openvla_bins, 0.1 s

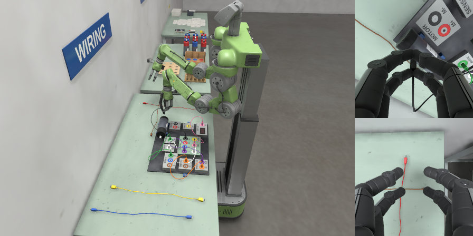R -197 -315 1956, -41 72 56, 8 -59 81, 30, tips 18 -23 147, 18 23 146, -18 23 147, -18 -23 147. L -83 -62 1731, -11 84 53, 62 47 -63, 0, tips 18 2 145, 18 -6 146, -18 -8 147, -18 7 146. Base. Camera 1925, 0 -81 -59

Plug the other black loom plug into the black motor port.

128 128 128 128 128 128 61 128 128 128 128 128 128 128 128 128 128 128 128 146 130 129 120 136 149 0 128 128 128 128 128 128 128 128 128 128 128 128 128 128 128
